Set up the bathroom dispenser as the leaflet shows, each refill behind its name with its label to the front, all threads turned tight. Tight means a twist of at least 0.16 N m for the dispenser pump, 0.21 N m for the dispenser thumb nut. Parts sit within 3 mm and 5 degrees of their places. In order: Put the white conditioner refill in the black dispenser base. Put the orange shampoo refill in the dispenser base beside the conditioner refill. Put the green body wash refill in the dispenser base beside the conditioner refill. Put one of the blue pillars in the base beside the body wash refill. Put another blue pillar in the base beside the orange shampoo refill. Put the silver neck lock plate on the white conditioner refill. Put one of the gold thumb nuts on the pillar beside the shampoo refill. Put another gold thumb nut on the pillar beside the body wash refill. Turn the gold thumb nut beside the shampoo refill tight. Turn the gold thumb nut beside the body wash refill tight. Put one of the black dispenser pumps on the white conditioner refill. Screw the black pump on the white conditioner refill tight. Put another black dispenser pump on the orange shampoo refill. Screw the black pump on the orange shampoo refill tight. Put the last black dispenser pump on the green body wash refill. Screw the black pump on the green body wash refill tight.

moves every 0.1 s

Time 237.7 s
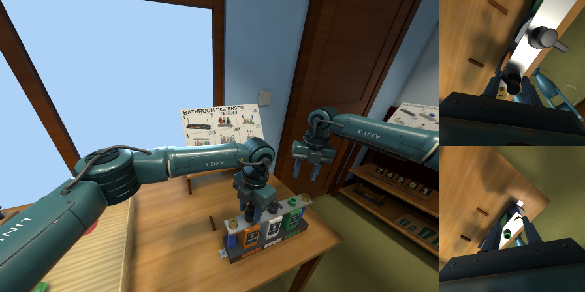C528 R577588354501600500594499467044e614538289 L524601325499600500557500418047e451544304

L501499500
hold
hold
L500500500500500500514
hold
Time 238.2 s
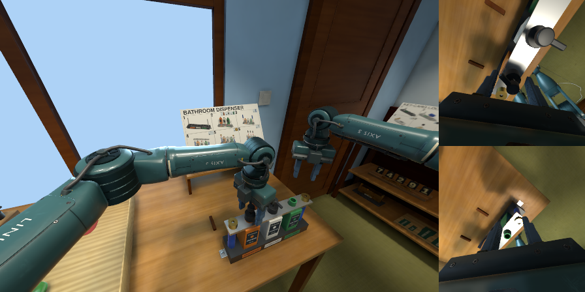C528 R577588354501600500594499467044e614538289 L524601325499600500556500417060e452544304

hold
hold
L500500500500497500500
L500500500500479500500
L500500500500460500500
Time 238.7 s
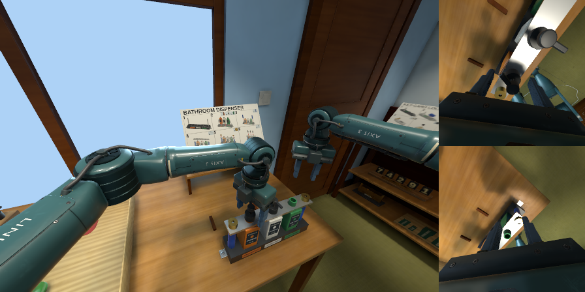C528 R577588354501600500594499467044e614538289 L524601325499600500565500424072e452544304

L500499500500450500500
L500499500499449500500
L500500500499449500500
L500500500499448500500
L500500500500449501500
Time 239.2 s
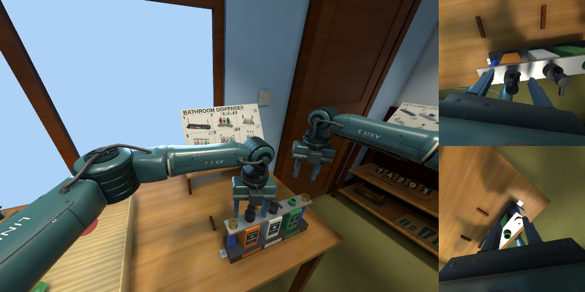C528 R577588354501600500594499467044e614538289 L524601325500600499600500507072e451544304

L500500500500449501500
L500500500499449500500
L500499500499448500500
L500499500500448500500
L500500499500449500500
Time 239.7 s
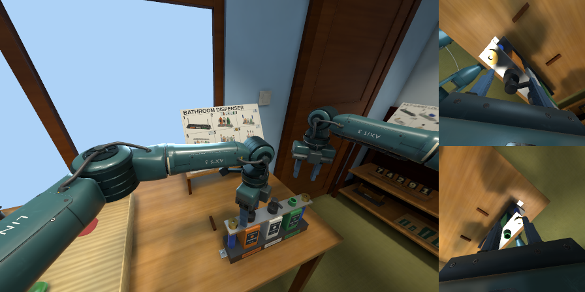C528 R577588354501600500594499467044e614538289 L524601325500600500552500585072e451542304

L500500500499449500500
L500500500499449500500
L500500500500449500500
L500500500500449501500
L500499500499448500500
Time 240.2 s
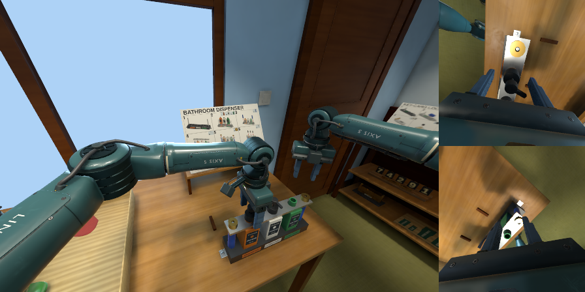C528 R577588354501600500594499467044e614538289 L524601325500600500462500593072e451541304

L500499500499448500500e500492499
L500500500499449500500
L500500500500449501500
L500500500500449500500
L500499500499452500500
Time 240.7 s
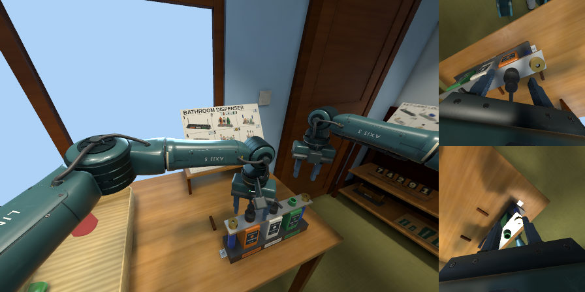C528 R577588354501600500594499467044e614538289 L524601325500600501403500523072e451538303

L500500500499469500500
hold
hold
L500499500500500500460
L500499500500500500460
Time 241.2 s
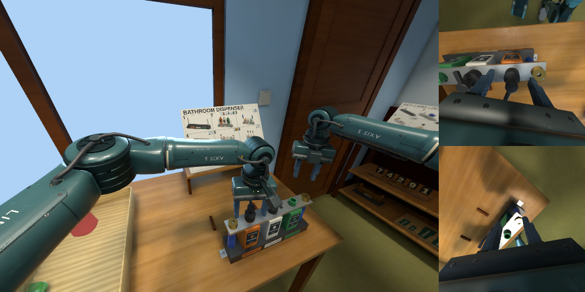C528 R577588354501600500594499467044e614538289 L524601325500600500400500496068e452537303

L500500500500500500460
L500500500500501500460
L500500500500500500460
L500500500500500500460
hold
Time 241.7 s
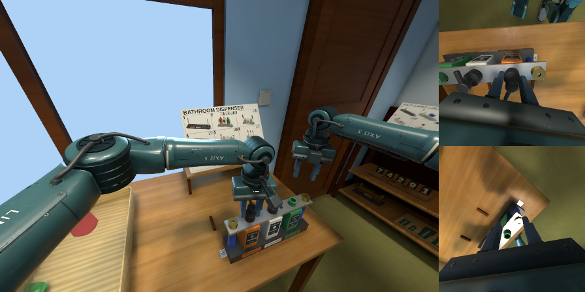C528 R577588354501600500594499467044e614538289 L524600325500600500400500496032e452537303

hold
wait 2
L500500500500521500500
L500501500501542500500
L500501500501551500500
L500501500501552500500
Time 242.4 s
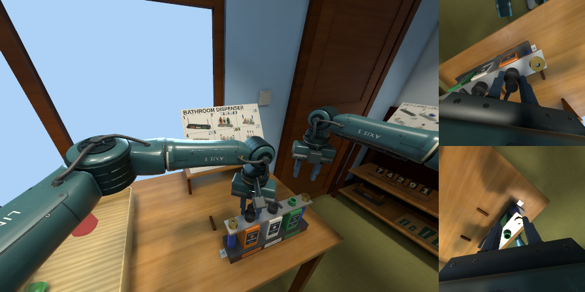C528 R577588354501600500594499467044e614538289 L524600325500600500410500543032e452538303

L500501500501552500500
L500501500501552500500
L500501500501552500500
L500501500501551500500
L500501500501551500500
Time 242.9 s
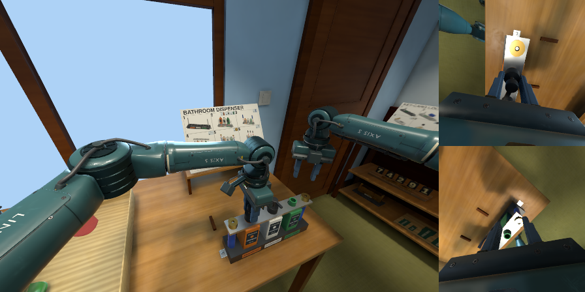C528 R577588354501600500594499467044e614538289 L525601324500600500483500598032e451541304

L500501500501552499500
L500501500501552499500
L500501500501552499500
L500501500501552500500
L500501500501552499500
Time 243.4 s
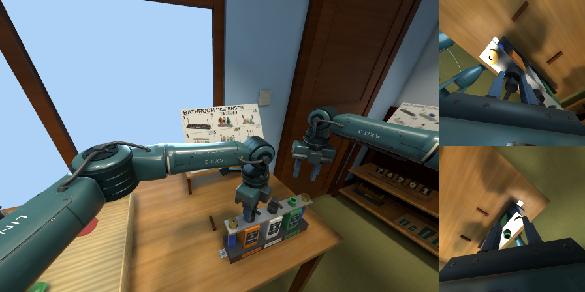C528 R577588354501600500594499467044e614538289 L524601324500600499570501571032e452542304

L500501500501552499500
L500501500501552499500
L500501501501551499500
L500501501501551499500
L500501500501552499500
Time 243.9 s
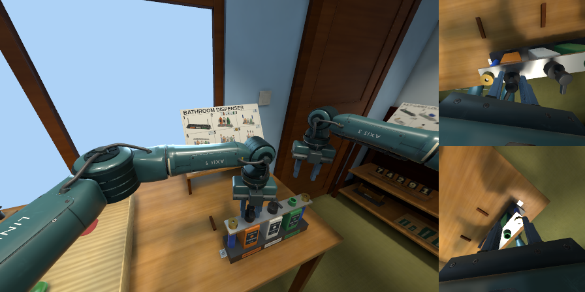C528 R577588354501600500594499467044e614538289 L524601324499600499599501485032e452543304

L500501500500552499500
L500501500500552499500
L500501500500548499540
L500501500500531499500
hold
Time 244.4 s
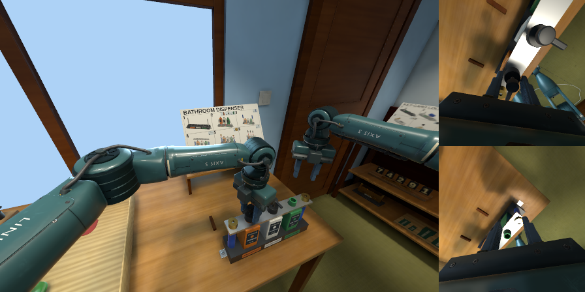C528 R577588354501600500594499467044e614538289 L524601324499600500555501417041e451544304

hold
hold
hold
hold
hold
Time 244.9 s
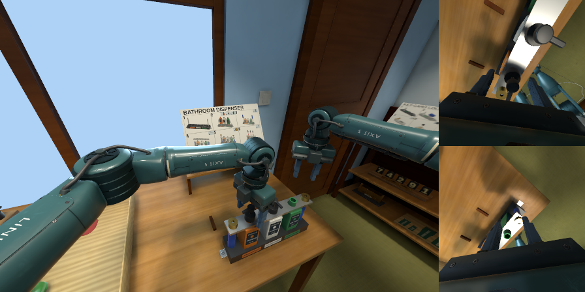C528 R577588354501600500594499467044e614538289 L524601324500600500554500416072e451544304

L500500500500497500500
L500500500500479500500
L501500500499459500500
L501500500499449500500
L500500500499447500500
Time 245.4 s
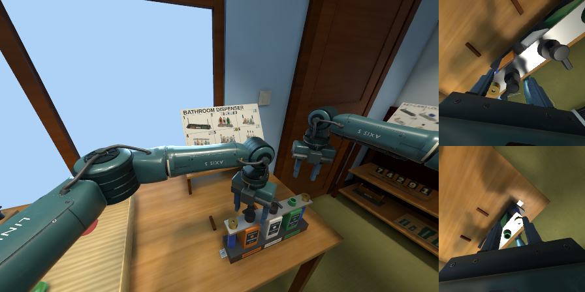C528 R577588354501600500594499467044e614538289 L524601324500600500588500452072e451544304

L500500500499447501500
L500500500499447501500
L500500500500447500500
L500500500500447500500
L500500500500447500500
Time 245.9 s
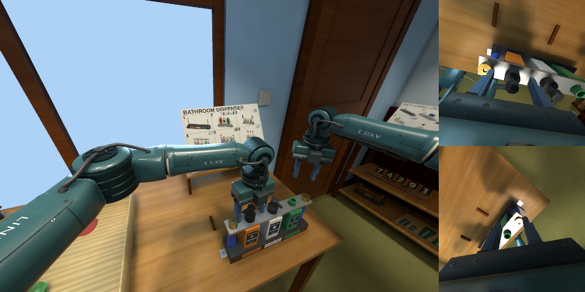C528 R577588354501600500594499467044e614538289 L524601324500600500589500546072e451543304

L500500500499447500500
L500499500499447500500
L500499500499447500500
L501500500499448500500
L500500500499448501500
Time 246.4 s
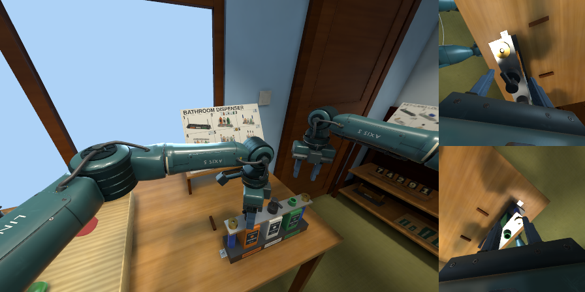C528 R577588354501600500594499467044e614538289 L524601324501600499513500599072e451542304

L500500501500447501500
L500500500500450501500
L500500500500469500500
L500500500500488500500
L500500500
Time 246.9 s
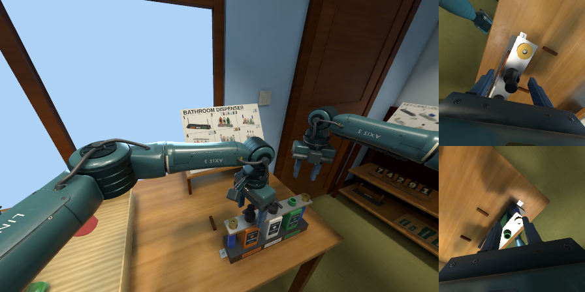C528 R577588354501600500594499467044e614538289 L524601324500600500448500585072e451541304

L501500500500500500460
L500500500500501500460
L500500500500501500460
L500500500500500500460
L500500500500500500460
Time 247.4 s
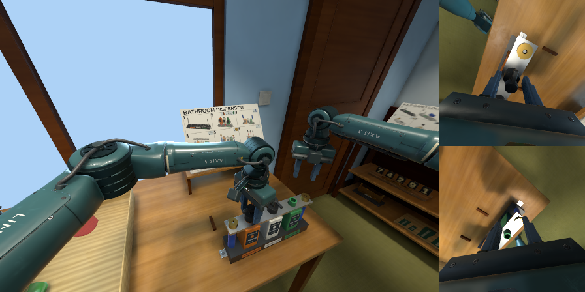C528 R577588354501600500594499467044e614538289 L524601324500600500448500586039e451541304

L500500500500500500460
hold
L500500500
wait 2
L500500500500522499500
L500500500500543499500
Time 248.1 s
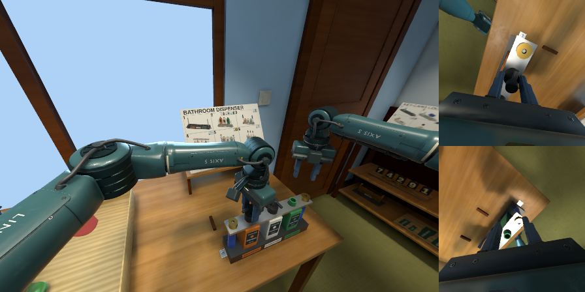C528 R577588354501600500594499467044e614538289 L524601324500600500459500591032e451541304

L500500500500552500500
L500500500500553500500
L500500500501553500500
L500500500501553499500
L500500500501553499500
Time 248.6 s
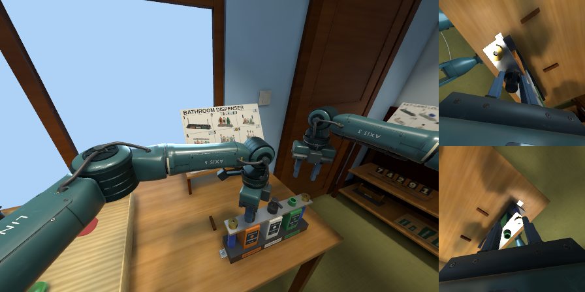C528 R577588354501600500594499467044e614538289 L524601324500600500551500586032e451543304

L500500500501553500500
L500501500501554500500
L500501500501554499500
L500501500501553499500
L500501500500553499500
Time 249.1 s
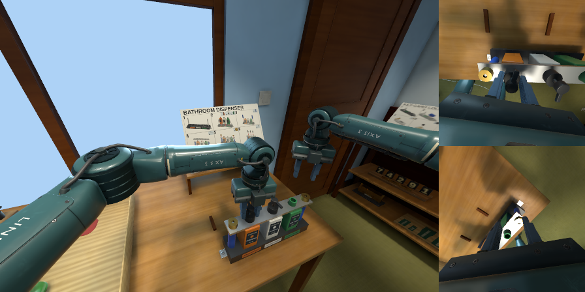C528 R577588354501600500594499467044e614538289 L524601324499600500600501505032e451544304

L500501500500553499500
L500501500500553499500
L500501500501553499500
L501501500500550499540
L501501500500532499500
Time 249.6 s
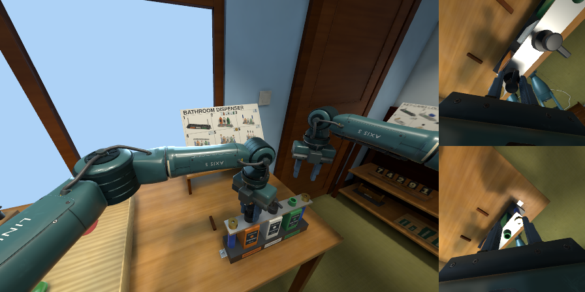C528 R577588354501600500594499467044e614538289 L524601324499600500562501421033e451544304

hold
L500500500500502500500
hold
hold
hold
